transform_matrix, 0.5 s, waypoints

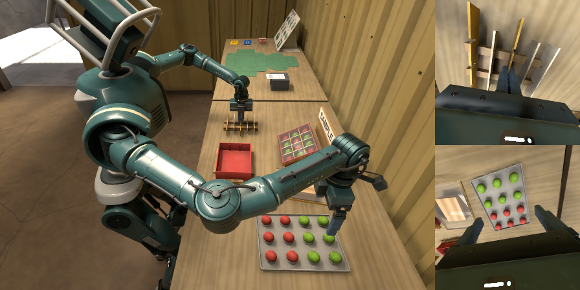R 551 -398 187, -1 0 -100, -26 -97 0, 110. L 489 295 37, 0 -1 -100, 97 -25 0, 2. Base. Camera 224 -758 746, 10 78 -62, 99 -16 -4
right matrix: 0.967 -0.255 -0.011 0.551 -0.255 -0.967 -0.002 -0.398 -0.010 0.005 -1.000 0.187; gripper: 0.110
left matrix: 0.250 0.968 0.001 0.489 0.968 -0.250 -0.006 0.295 -0.005 0.002 -1.000 0.037; gripper: 0.002
base: 0.000 0.000 0.000

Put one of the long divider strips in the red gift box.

left matrix: 0.249 0.968 0.001 0.484 0.968 -0.249 -0.006 0.276 -0.005 0.003 -1.000 0.097; gripper: 0.000
